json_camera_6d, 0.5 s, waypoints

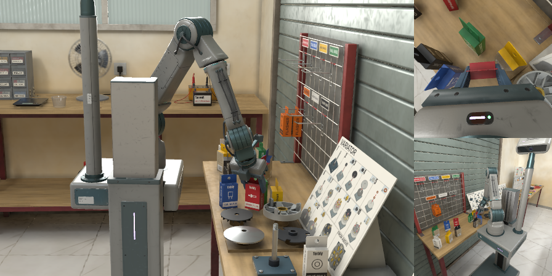R 158 162 1784, 26 73 63, 85 14 -51, 53. Base. Camera 674, 1 -97 -24
{"arm": {"position": [0.158, 0.162, 1.784], "rotation": [0.458, -0.670, 0.584, 0.849, 0.136, -0.510], "gripper": 0.053}, "base": [0.000, 0.000, 0.000]}

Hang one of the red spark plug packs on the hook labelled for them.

{"arm": {"position": [0.154, 0.057, 1.806], "rotation": [0.548, -0.653, 0.523, 0.774, 0.159, -0.612], "gripper": 0.051}, "base": [0.000, 0.000, 0.000]}
